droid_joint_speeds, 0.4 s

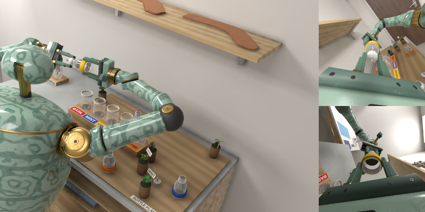R joints 146 56 -117 123 22 34 165, 430 -39 335, 0 100 0, 4 0 100, 54. L joints 101 56 -63 123 -39 34 -107, 431 40 334, 0 -100 0, -58 0 -82, 30. Torso joints 207. Base. Camera -591 -710 929, 81 26 -52, 38 -91 15

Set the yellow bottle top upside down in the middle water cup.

[0.00, 0.00, 0.01, 0.00, 0.00, -0.01, -0.01, 0.53, 0.01, 0.00, 0.00, 0.00, 0.00, 0.00, 0.02, 0.61, 0.000, 0.000, 0.000, 0.000]
